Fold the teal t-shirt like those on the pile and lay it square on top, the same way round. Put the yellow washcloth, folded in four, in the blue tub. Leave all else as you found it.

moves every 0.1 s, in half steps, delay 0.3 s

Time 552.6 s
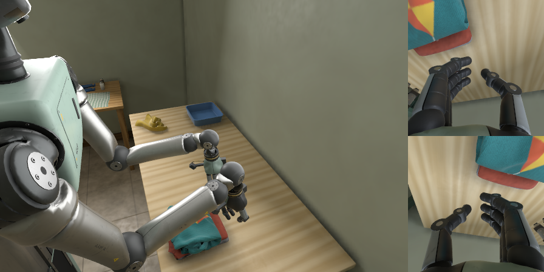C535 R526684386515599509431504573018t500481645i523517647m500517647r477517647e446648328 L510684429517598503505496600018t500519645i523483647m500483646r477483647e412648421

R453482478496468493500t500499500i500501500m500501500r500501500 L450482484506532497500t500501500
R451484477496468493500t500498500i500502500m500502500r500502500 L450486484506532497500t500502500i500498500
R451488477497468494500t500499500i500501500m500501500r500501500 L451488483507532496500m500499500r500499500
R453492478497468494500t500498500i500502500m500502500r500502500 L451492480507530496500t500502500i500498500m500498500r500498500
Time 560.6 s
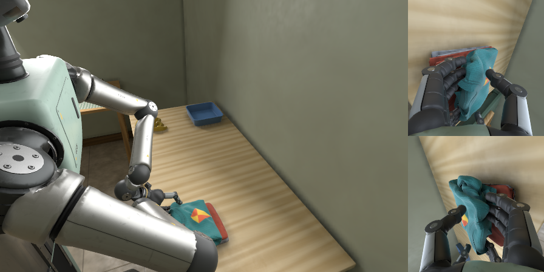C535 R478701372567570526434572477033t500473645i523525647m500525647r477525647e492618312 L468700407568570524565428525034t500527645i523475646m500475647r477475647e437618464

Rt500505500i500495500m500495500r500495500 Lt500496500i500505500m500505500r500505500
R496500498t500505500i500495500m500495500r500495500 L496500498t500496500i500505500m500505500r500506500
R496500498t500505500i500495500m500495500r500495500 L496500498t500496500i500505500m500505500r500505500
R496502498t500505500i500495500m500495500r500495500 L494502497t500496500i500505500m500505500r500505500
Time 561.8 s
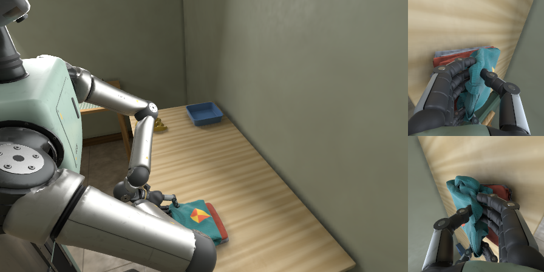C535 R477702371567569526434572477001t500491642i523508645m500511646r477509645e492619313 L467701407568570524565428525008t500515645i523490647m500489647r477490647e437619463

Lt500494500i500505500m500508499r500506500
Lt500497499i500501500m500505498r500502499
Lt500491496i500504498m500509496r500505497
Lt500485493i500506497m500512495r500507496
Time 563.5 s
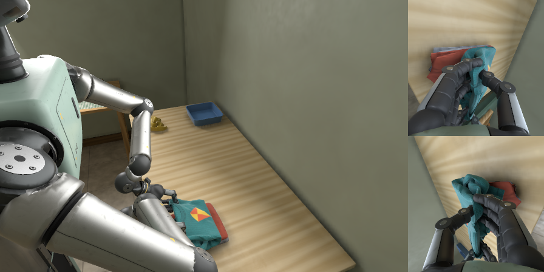C535 R478694372561575525428566477001t500493642i523504644m500511647r477506645e491619299 L467694408563575520569434529003t500511646i523502645m500490649r477499647e429619472

Rr500498499
hold
R497498500500500500500m500491497
hold
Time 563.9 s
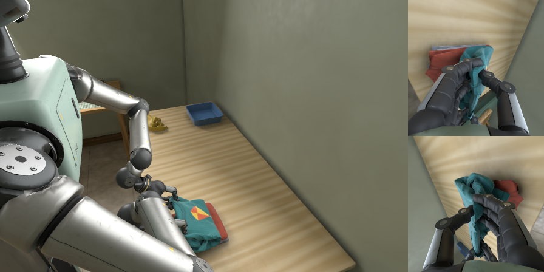C535 R479691372559576526427565477001t500493642i523504644m500511647r477506645e491619296 L468691408562576518570436530003t500511646i523502645m500490649r477499647e426620474

hold
hold
hold
hold
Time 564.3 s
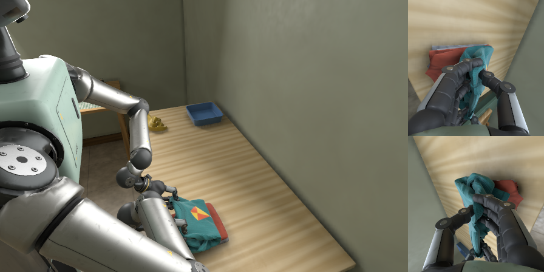C535 R479691372559576526427564477001t500493643i523503644m500511647r477506645e491619296 L468691408562576518570435530003t500511646i523502645m500490649r477499647e426620474

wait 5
R503488500500500503500 L500486500499500501500
R508474503 L506474500497500503500
R514462506500500506500 L513460502497500506500
R521452508501500507500 L517450503497500506500
R524448508500500506500 L517448509497500506500i500502499
R522450509500498506500e392564442 L520448506496502504500e396556470
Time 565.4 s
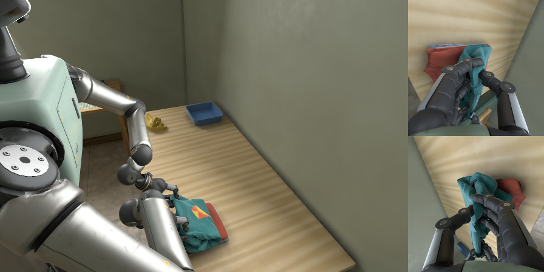C535 R481687373557578525425562476001t500493642i523503644m500511647r477506645e486622289 L470686408560578517572438531003t500511646i523502645m500490649r477499647e416625476

R525450509500498506500e377566461 L521448508496500504500e403558448
R529448511500500506500e369568493 L524448508498500504500e414558422
R529448511500500506500e360570537 L527450508497500506500e432558394
R531448513498500504500t500507497e365566578 L531450510497500506500e454554371
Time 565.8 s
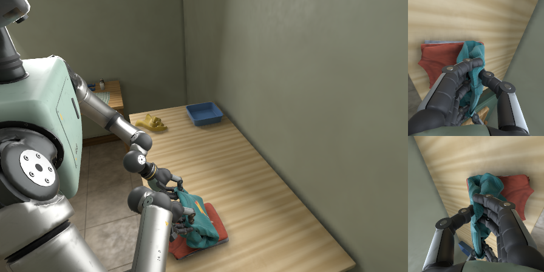C535 R487677375552582525422557475001t500493642i523503644m500511647r477506645e461636276 L474676410556581514575442532003t500510646i523503644m500490649r477500646e391639468

R533448513498500504500e388552609 L531450513497500506500
R536448513497500506500e420534620 L533450513498500507500
R535452514497500506500t500507497 L535454511498500507500
R532458514497500506500 L532460511498500507500
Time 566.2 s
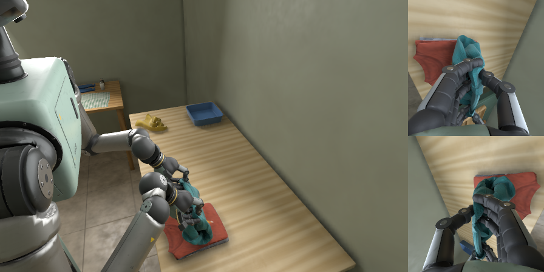C535 R493667377547585524419553474001t500493642i523503644m500511647r477506644e430651292 L480666413552585512578447533003t500510646i523503644m500489649r477500647e379651440

R526464511498500504500 L527466508498500504500
R517474509498500504500 L518474505500500503500
R507484505t500507497 L508484503
R501492501
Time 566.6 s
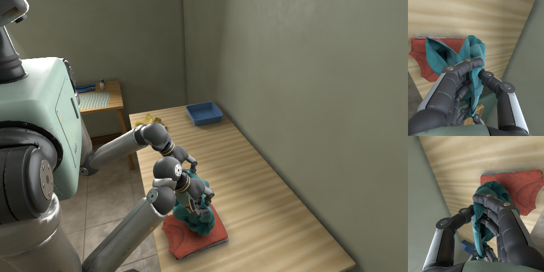C535 R501658379543588523416548473001t500493643i523503644m500512647r477506644e423653314 L487658415547588510581452534003t500510646i523503644m500489650r477499647e387653419

R499496499i500499500
Rr500498500
hold
hold
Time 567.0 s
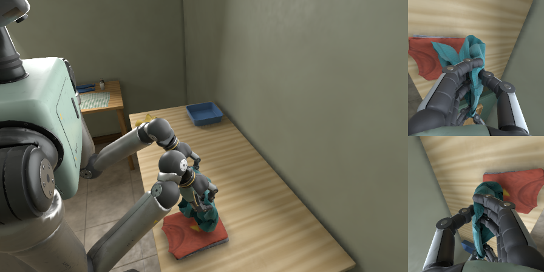C535 R502656380542588522416547473001t500494643i523503644m500512647r477506644e423653317 L489656416546588511582453533003t500510646i523503644m500489650r477499647e389653418

Rt500508497m500490497r500498499
hold
hold
Ri500499500m500489496r500498499
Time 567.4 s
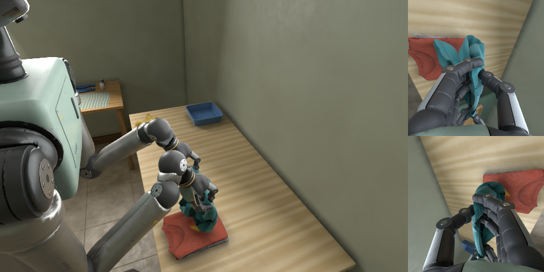C535 R502656380542588522416547473001t500494643i523503644m500512647r477505645e424653317 L489656416546588511582453533003t500510646i523503644m500489650r477499647e389653418

Rt500508496
hold
hold
Ri500499500
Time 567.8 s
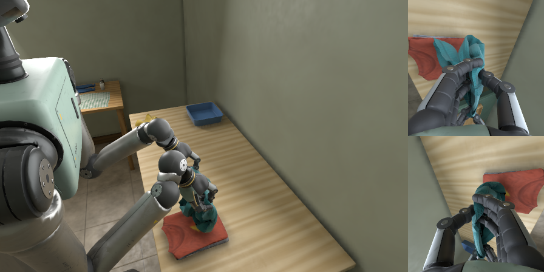C535 R502656380542588522416547473000t500494643i523502644m500512648r477505645e424653317 L489656416547588511582453533003t500510646i523503644m500489650r477499647e389653418

hold
hold
Rr500497499
hold
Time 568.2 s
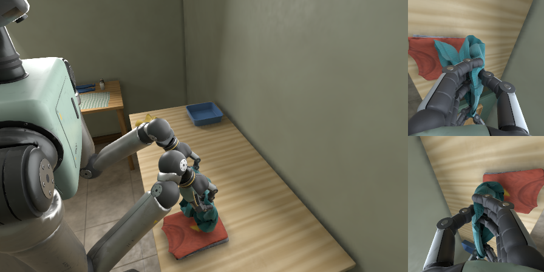C535 R502656380542588522416547473000t500494643i523502644m500512648r477505645e424653317 L489656416546588511582453533003t500510646i523503644m500489650r477499647e389653418

hold
hold
hold
hold
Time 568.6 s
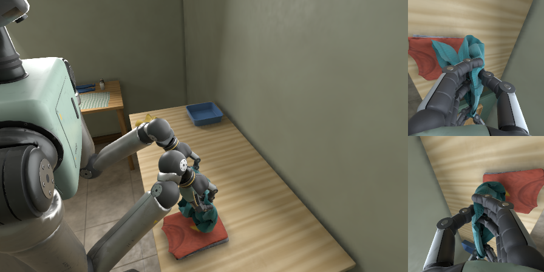C535 R502656380542588522416547473000t500494643i523502644m500512648r477504644e424653317 L489656416546588511582453533003t500510646i523503644m500489650r477499647e389653418

hold
hold
R497488500500500497500 L499486499499500499500
R499474499502500496500 L499474499500500494500
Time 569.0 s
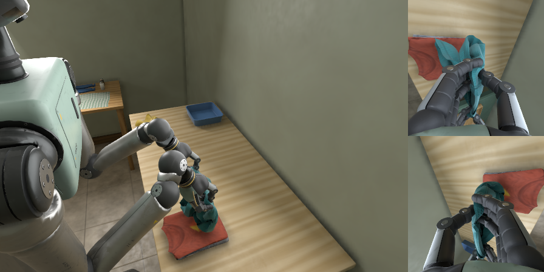C535 R502656380542588522416547473000t500494643i523502644m500512648r477504644e424653317 L489656416546588511582453533003t500510646i523503644m500489650r477499647e389653418

R500458500503502492500 L500460500503500492500
R501448501505502490500 L501450501505500490500
R501446501503500489500 L501444501503500489500
R500446500503500489500 L501444501503498489500
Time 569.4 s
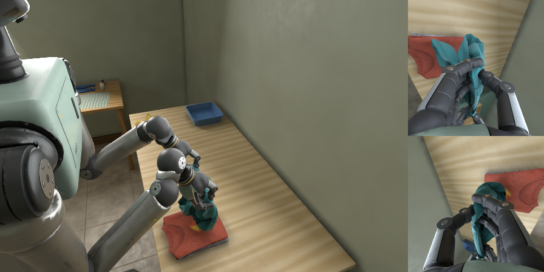C535 R502651380545586523417550474000t500494643i523502644m500512648r477504644e425653318 L489652416549586512580450533003t500510646i523503644m500489650r477500647e390653417

R500446500505502487500 L500446500503498489500
R500446500505502487500 L501446499503500489500
R500450500503500489500 L501450499503500489500
R500454500503500492500 L500456500503498492500
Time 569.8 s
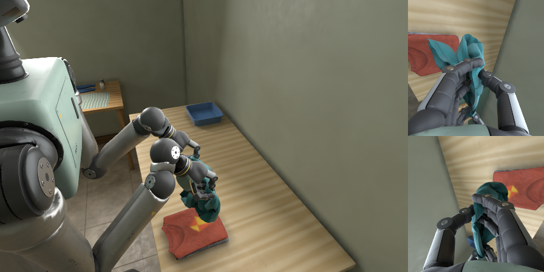C535 R503640381552581525422558476000t500494643i523502644m500512648r477504644e428652320 L490640416556582514575443532003t500510646i523503644m500489650r477500647e395652417

R500464500503500494500 L501464501503498494500
R500474500502502496500 L500474500502500496500
L497484500502500496500
R499494499500500497500 L497494500
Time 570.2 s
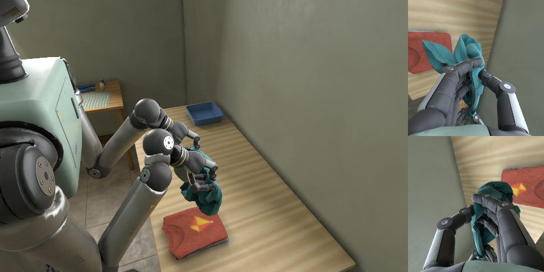C535 R503630381557577527426563478000t500494643i523502644m500512648r477504644e432652323 L491630416561578516571438531003t500510646i523503644m500489650r477500647e399651417

hold
hold
hold
R497500500
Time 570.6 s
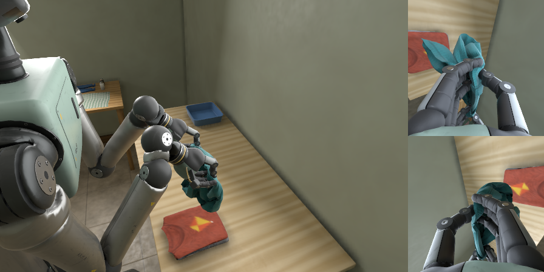C535 R504629381559576527427564478000t500494643i523502644m500512648r477504644e433652323 L491629416562577517570436531003t500510646i523503644m500489650r477500647e400651417

hold
hold
hold
hold
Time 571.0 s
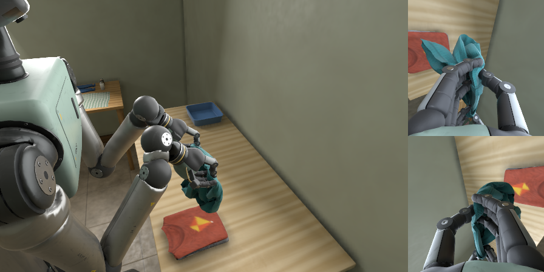C535 R504629381559576527427564478000t500494643i523502644m500512648r477504644e433652323 L491629416562577517570436531003t500510646i523503644m500489650r477500647e400651418

hold
hold
hold
hold
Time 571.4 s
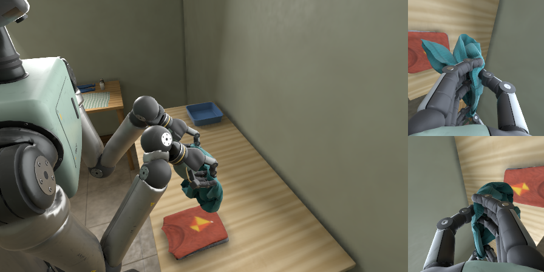C535 R504629381559576527427564478000t500494643i523502644m500512648r477504644e433652323 L491629416562577517570436531003t500510646i523503644m500489650r477500647e400651418

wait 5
B501503500
B503511500
B505520500
B508528500
B510536500
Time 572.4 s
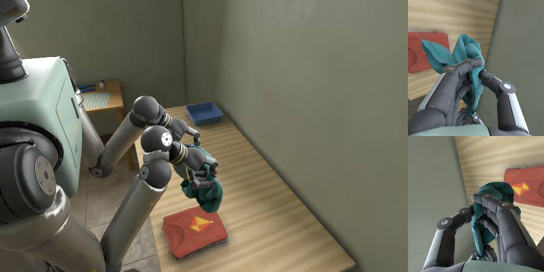C535 R504629381559576527427564478000t500494643i523502644m500512648r477504644e433652325 L491629417562577517570436531003t500510646i523503644m500489650r477500647e400651419

B512544500
B513551500
L496498501 B515556500
B516560500
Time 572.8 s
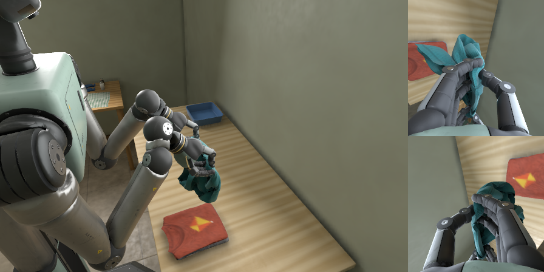C535 R502629398559576527427564478000t500494643i523502644m500512648r477504644e432652340 L489629433562577517570436531003t500510646i523503644m500489650r477500647e399651435

B517564500
B518567500
B519567500
B519567500
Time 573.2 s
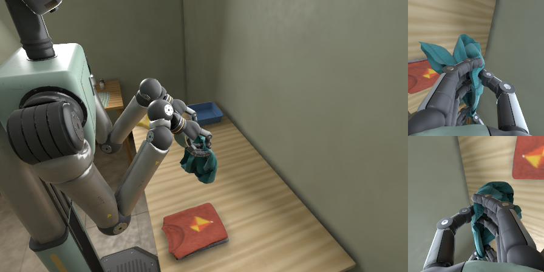C535 R500629424559576527427564478000t500494643i523502644m500512648r477504644e429652367 L487629460562577517570436531003t500510646i523503644m500489650r477500647e396651461

B518565500
B517565500
B516560500
B515555500
